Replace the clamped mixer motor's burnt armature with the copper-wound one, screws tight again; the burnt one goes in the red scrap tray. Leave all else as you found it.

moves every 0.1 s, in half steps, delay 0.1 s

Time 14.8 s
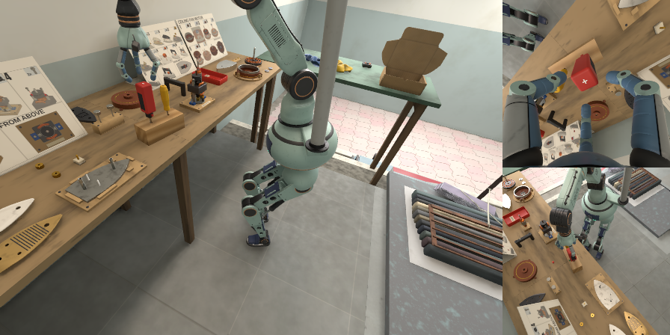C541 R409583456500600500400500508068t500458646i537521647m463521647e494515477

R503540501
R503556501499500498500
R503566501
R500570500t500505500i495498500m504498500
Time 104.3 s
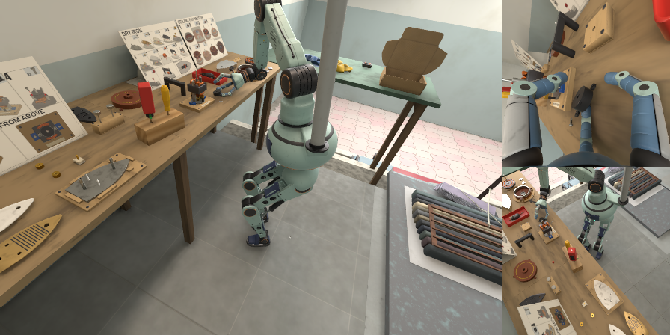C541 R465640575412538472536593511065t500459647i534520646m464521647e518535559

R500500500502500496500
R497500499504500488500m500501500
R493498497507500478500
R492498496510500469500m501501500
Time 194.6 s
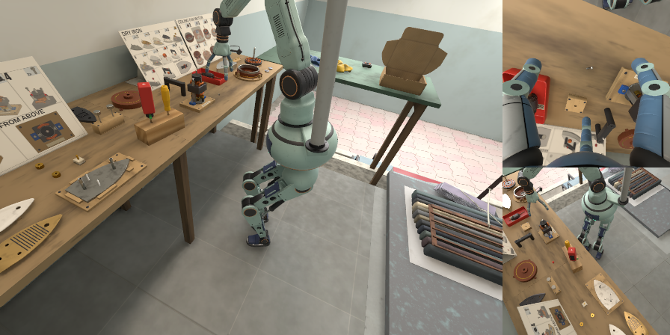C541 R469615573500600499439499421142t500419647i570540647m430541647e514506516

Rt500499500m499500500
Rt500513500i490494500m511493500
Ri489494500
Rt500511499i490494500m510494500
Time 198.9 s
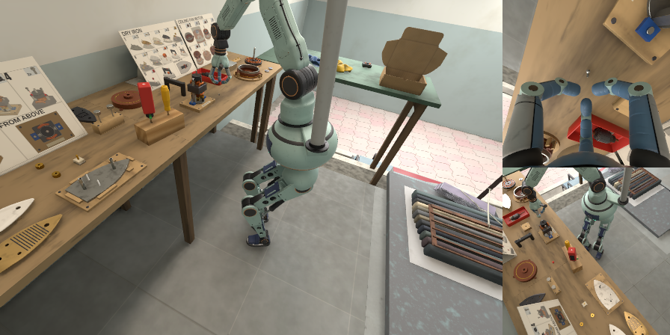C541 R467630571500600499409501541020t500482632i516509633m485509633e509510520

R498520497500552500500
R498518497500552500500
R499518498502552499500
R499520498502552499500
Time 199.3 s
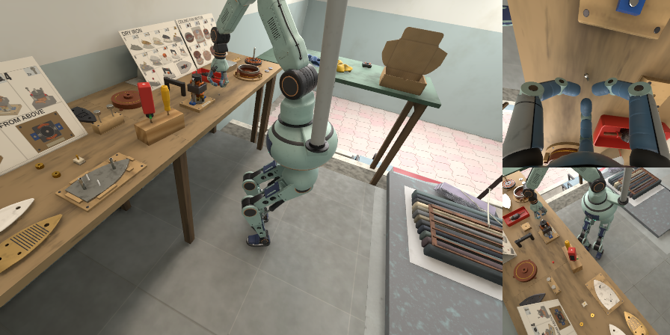C541 R466634570500600499432501573020t500482632i516509633m485509633e507512521

R499522498500552500500
R499522498500552500500
R499520498500550500500
R498520497500548500500
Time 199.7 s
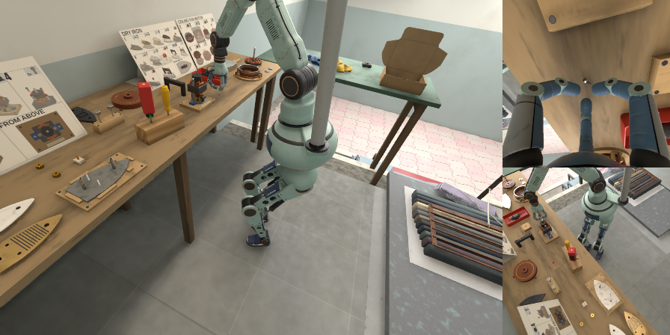C541 R466639570500600499470501595020t500482632i516509633m485509633e505514523

R499520498500542500500
R500514500500530500500
R500508500500518500500
R500504500500508500500
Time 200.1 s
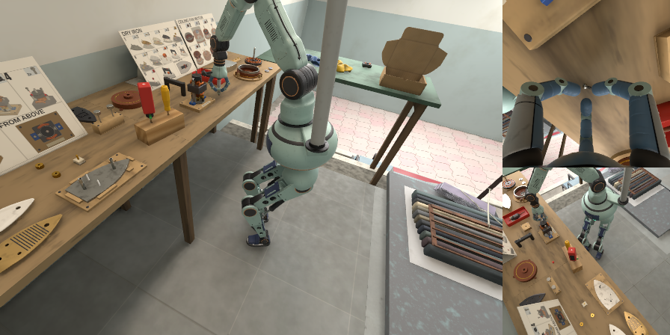C541 R466643570500600499494501600020t500482632i516509633m485509633e503516524

hold
hold
R501506497
R501512494
R501516494
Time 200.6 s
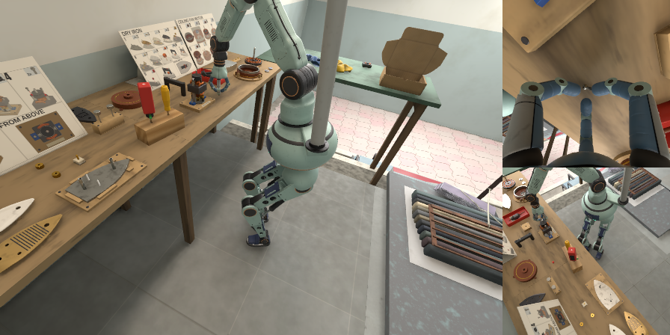C541 R466643569500600499494501600020t500482632i516509633m485509633e503516525

R501516497
R499514498
R500512500
hold
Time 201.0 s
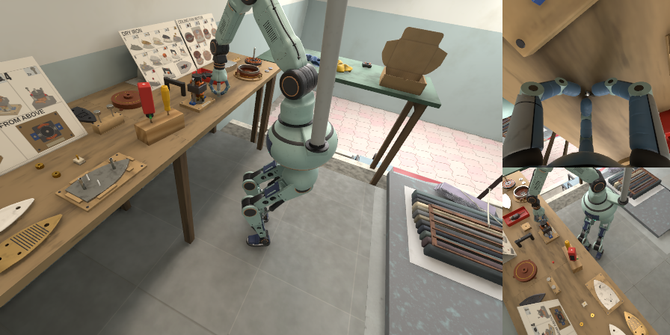C541 R466647568500600499494501600020t500482632i516509633m485509633e502517525

hold
R500504500t500504500i496498500m504498500
hold
Rt500504500i496498500m504498500
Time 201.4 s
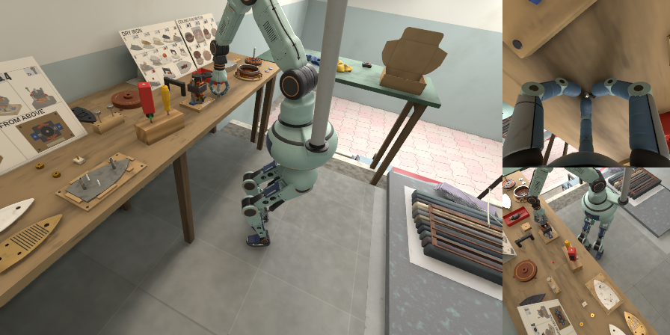C541 R466647569500600500494500600014t500485632i513507632m487507632e501518526

Rt500504500i496498500m504498500
Rt500504501i496498501m504498501
Rt500504501
Rt500504501i496498501m504498501
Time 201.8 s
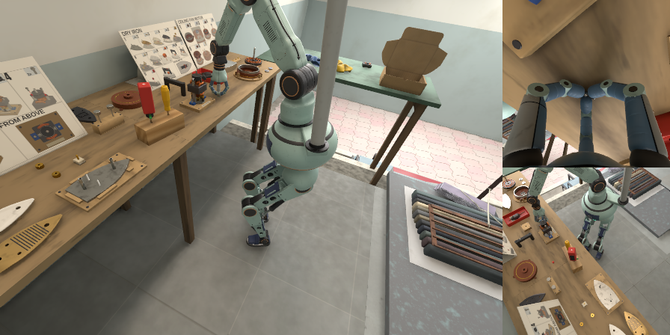C541 R466647569500600500494500600006t500489632i509506632m491505632e501518526

Rt500500499i499500500m501500500
Rt500501498i497498497m503498497
Rt500502497i496497496m504497496
Rt500504498
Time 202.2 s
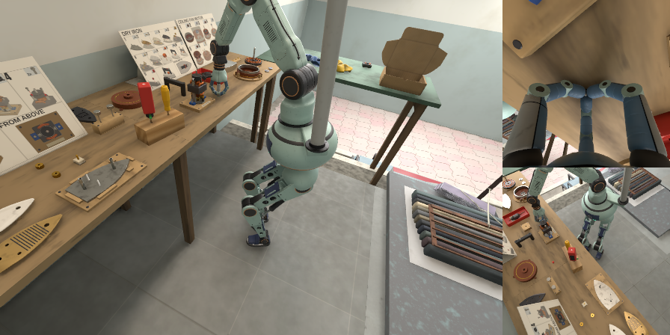C541 R466647569500600499494501600003t500490632i508505632m492505632e501518526

Rt500503499i496498498m504498498
hold
hold
R502496499
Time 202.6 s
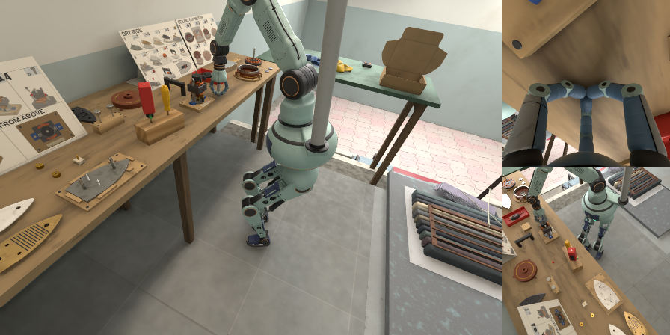C541 R466647569500600499494501600003t500490632i508505632m492505632e501518526

R502490499
R500484500
R500482500
R500482500
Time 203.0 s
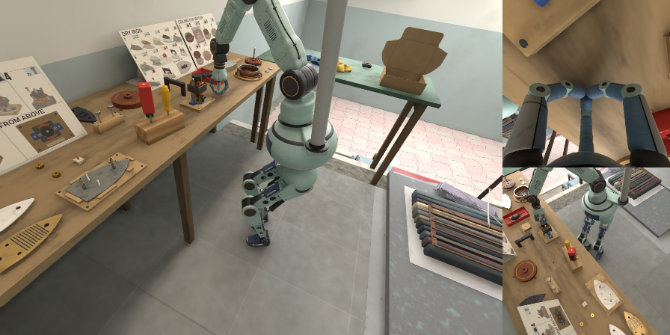C541 R466644568500600499494501600003t500490632i508505632m492505632e503516524

R500480500
R501466502
R501448502498502501500
R500428500486506505500
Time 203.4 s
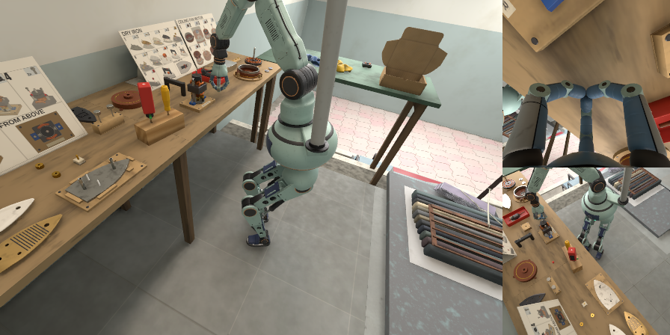C541 R466638569500600499495501600003t500490632i508505632m492505632e505514523

R498416501472508509500
R498416501464512511500
R497420499461512510500
R494422495458512510500
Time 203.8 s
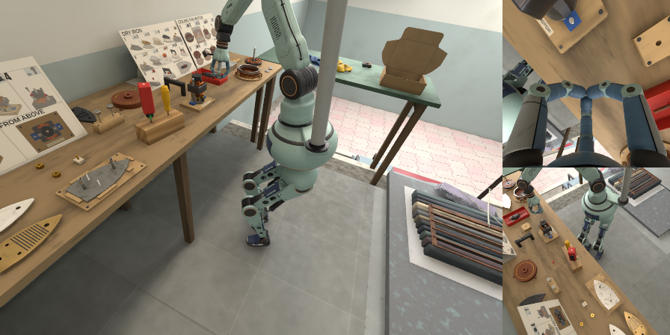C541 R466618568491597476502524597003t500490632i508505632m492505632e512509523

R492426491458512510500
R489432488458512510500
R486438483458512510500
R482442478455512509500
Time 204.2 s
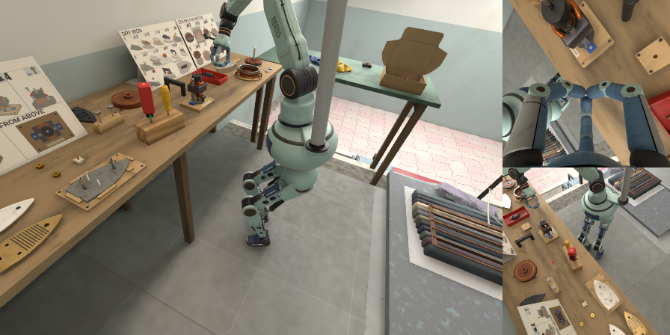C541 R463604565482587453507549587003t500490632i508505632m492505632e514510527

R476448473455512509500
R470458467456510506500
R465470461456510506500
R462486456456510506500
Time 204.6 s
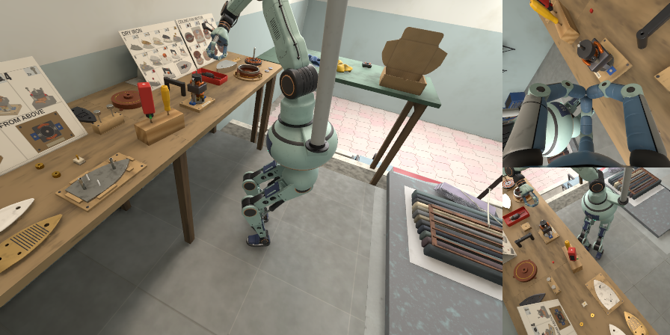C541 R458593558473567430510574567003t500490632i508505632m492505632e513513532

R460502452457508508500
R459522455457508508500
R461538461456508506500
R471552472460506506500
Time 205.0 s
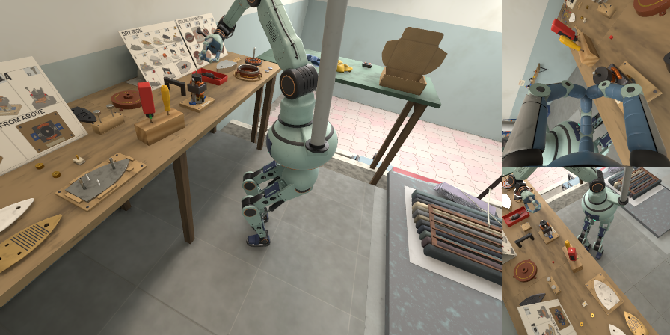C541 R449595547465540415510591539002t500490632i508505632m492505632e508520537

R482556481465504505500
R492544491473504504500
R498530497485502503500t500503498i497497498m503497498
R501516497494502502500
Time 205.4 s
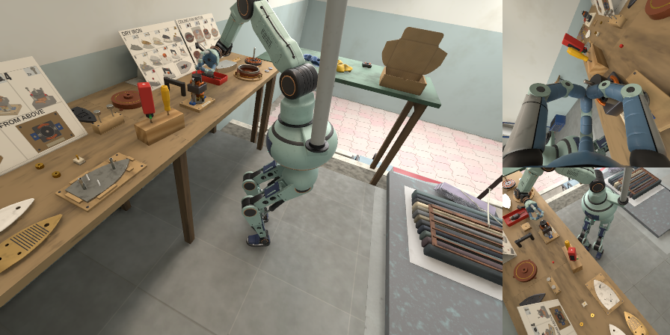C541 R445604544462519409507598517002t500490632i508505632m492505632e501532545

hold
R500500500
hold
hold
R499506496498500501500
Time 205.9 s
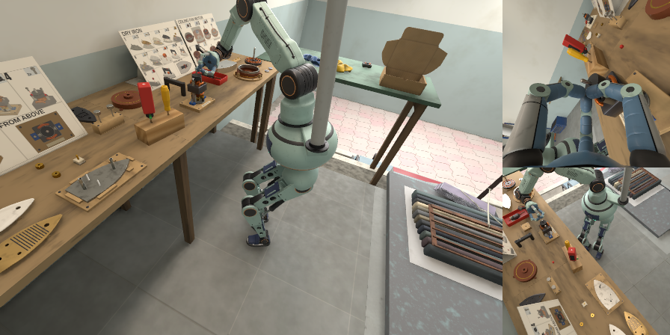C541 R445605544461517409507599515002t500490632i508504632m492504632e500534546

R500512493494500502500
R502514492
R501512494497500502500
R499512496
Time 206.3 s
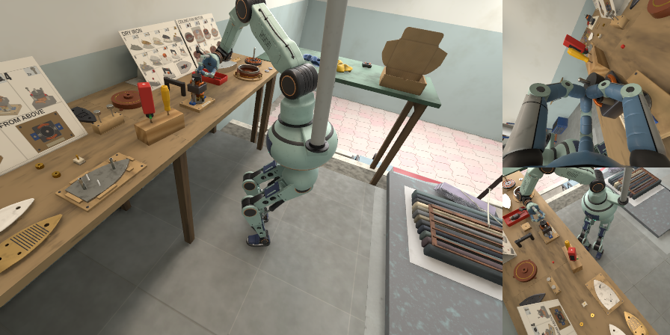C541 R445607542461514409506599513002t500490632i508504632m492504632e499536546

R499510498
hold
hold
hold
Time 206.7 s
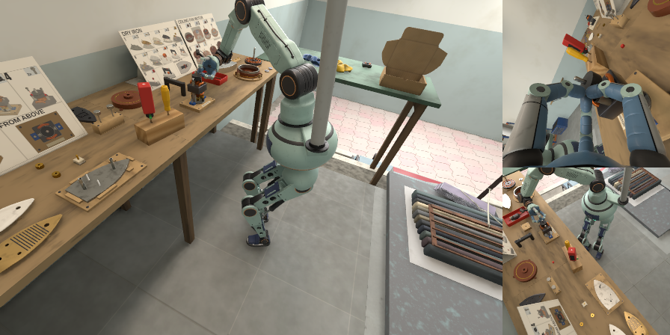C541 R445609542461513409505599512002t500490632i508504632m492504632e499537547

R500504500
R500506500
R500506500
R501504502
hold
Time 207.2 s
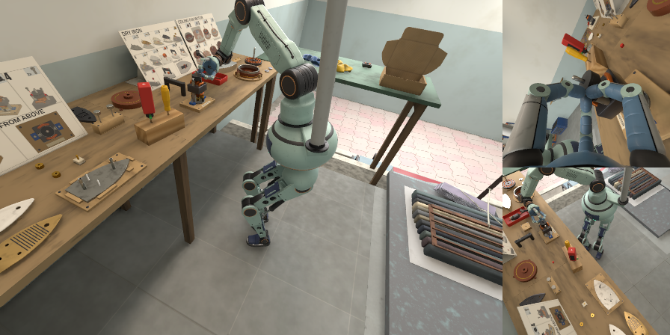C541 R445610542461513409505599512002t500490632i508504632m492504632e498538547

R500502500
hold
hold
Rt500503498i498499499m502497498
Rt500501499i499500499m501499499
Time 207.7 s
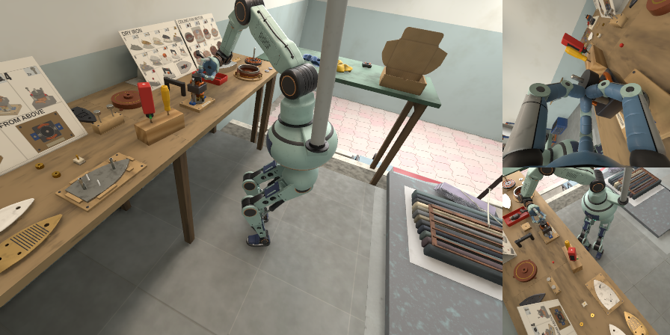C541 R445610542461513409505599512002t500490632i508504632m492504632e498538548

Rt500499500i501501500m499501500
Rt500497500i503502500m497502500
Rt500496500i504502500m496503500
hold
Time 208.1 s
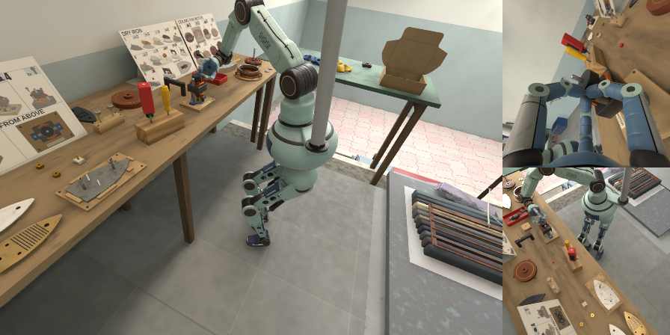C541 R445610542461513409505599512005t500488633i509504632m491504632e498538548

hold
Ri502502500
hold
Ri500501500
hold
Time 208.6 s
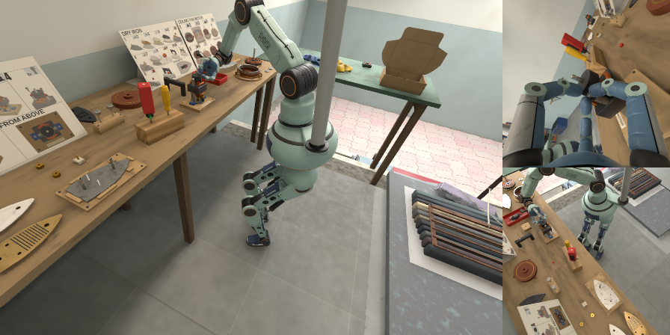C541 R445610542461513409505599512012t500485633i513506632m488507632e498538548

hold
R505498507
R507494514
R509484520m499500500
R510472525t500494500i506503501m494503500
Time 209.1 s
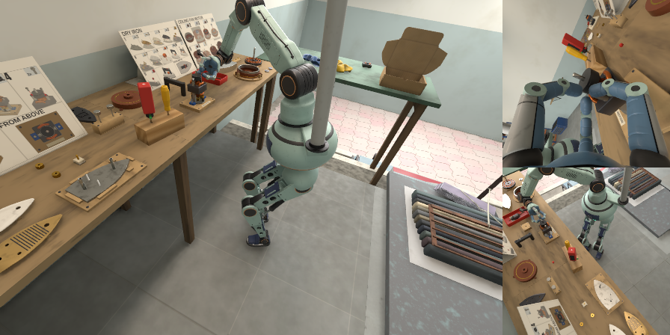C541 R446609544461513409505599512012t500485633i512506632m488507632e499538548

R512454528504500499500t500492500i508505501m492505500
R513438523512500499500t500495500i505503501m495503501
R509438499527502503500t500487500i512508501m488507501
R503442476542504505500t500489501m490506501
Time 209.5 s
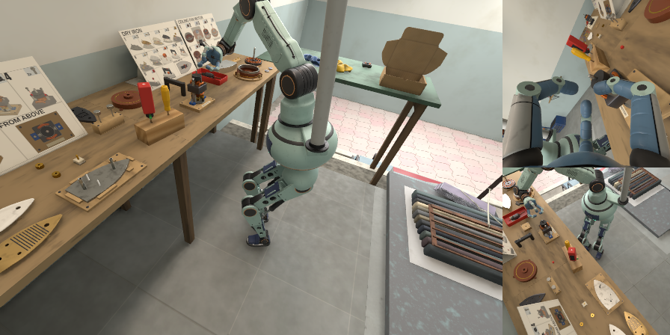C541 R448599549461520410505598519026t500478633i518510633m482511632e503533547

R500448461551504503500m491505501
R498450458553504502500t500496501
R497454461548502503500
R499458464546502502500i501500500
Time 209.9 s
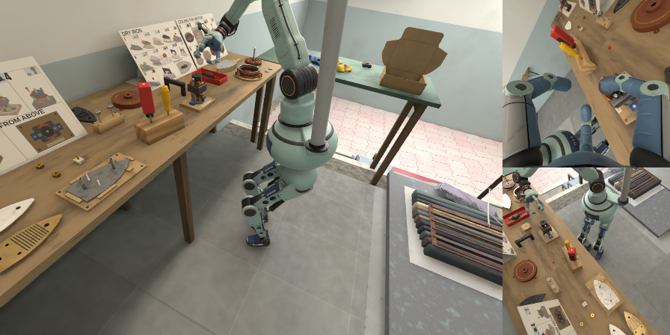C541 R448588541457549424504585553049t500467634i528516633m472516634e512512529

R499468474534502500500
R500480483522500500500
R498492494510500500500
hold
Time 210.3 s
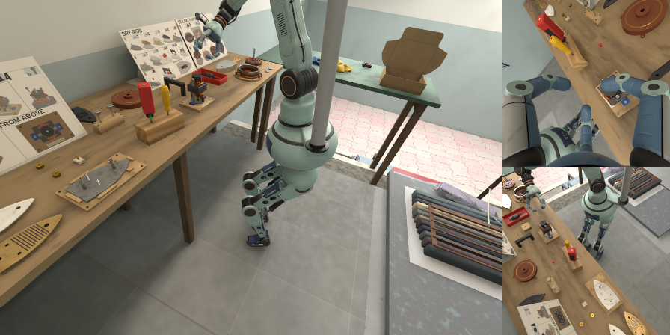C541 R448583537456565438504570571049t500467634i528516633m472516634e520502513

R500500500
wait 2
Rt500494505i505503505m495503505
Rt500482512i519511513m481511513
Rt500464514i531518514m470518514
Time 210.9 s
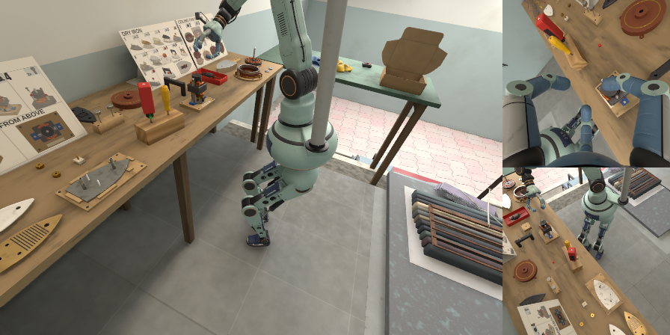C541 R448583537456565438504570571062t500461639i534520639m466519639e520502512

Rt500463508i536521508m465521508
Rt500471502i523513502m477514502
Rt500483498i514508498m486508498
hold
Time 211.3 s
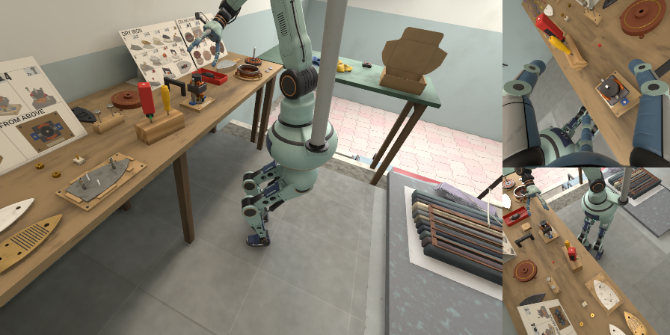C541 R448583537456565438504570571138t500423648i567539648m433539648e520502512

Rt500497499
R501500497t500505500i495497500m504497500
R501498487502498499500t500513500i490494500m510494500
R501494470505498497500i490494500m510494500
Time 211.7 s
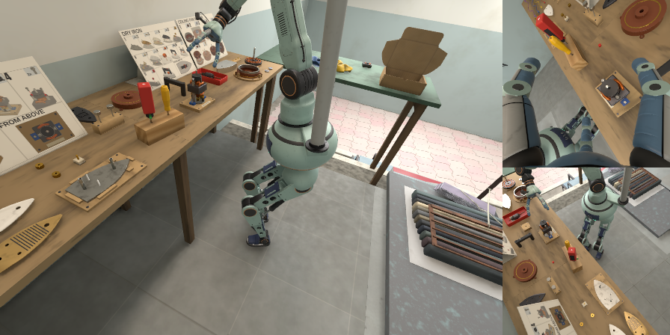C541 R448583535456565438503570571135t500424647i565537647m435538647e520501512

R501490441509498496500t500510499i491495499m509495499
R502486418514496495500t500506499i491495499m509495499
R502484401520496494500t500505500i490495500m509495500
R502484394521496492500t500505500i489494500m510494500
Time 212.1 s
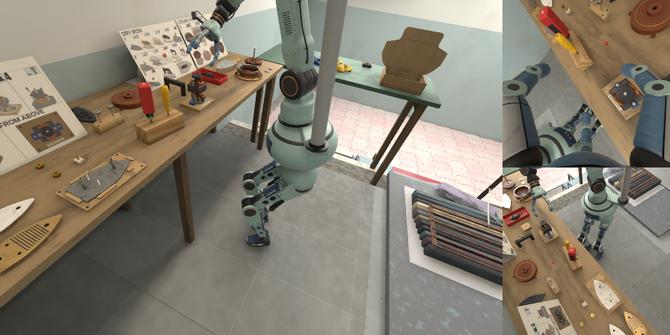C541 R448580519460573444504562578110t500435647i554531646m446531646e528496499

R501486390526494492500t500507500i489494500m511494500
R500490391529494492500t500508500i490494500m510494500
R497492390531496493500t500508500i490494500m510494500
R494494390533496494500t500508500i490494500m510494500
